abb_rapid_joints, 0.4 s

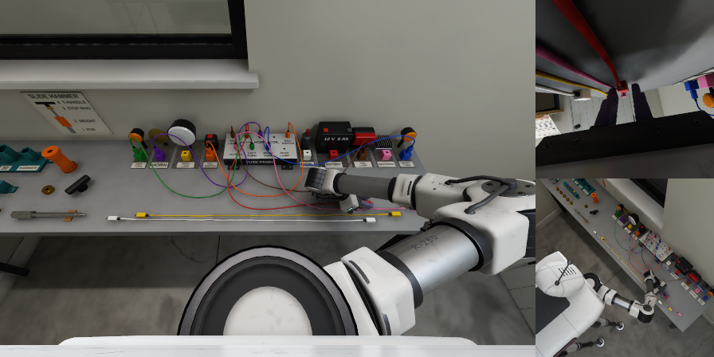R joints 72 96 -128 119 -139 99 147, 592 -324 820, 2 -82 -57, 100 2 0, 23. Torso joints 668. Base. Head 0 55. Camera 242 0 1448, 57 0 -82, 0 -100 0
MoveAbsJ [72.3,96.4,-128.2,119.2,-138.5,99.0,147.0], vmax, fine, tool0;
g_MoveTo 23.0;
Set_torso [667.7];
Set_base [0.0,0.0,0.0];
Set_head [0.0,55.0];

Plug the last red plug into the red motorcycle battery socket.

MoveAbsJ [72.4,96.5,-127.5,119.1,-137.6,99.1,146.8], vmax, fine, tool0;
g_MoveTo 0.0;
Set_base [0.0,-0.2,0.0];
Set_head [-0.1,54.9];
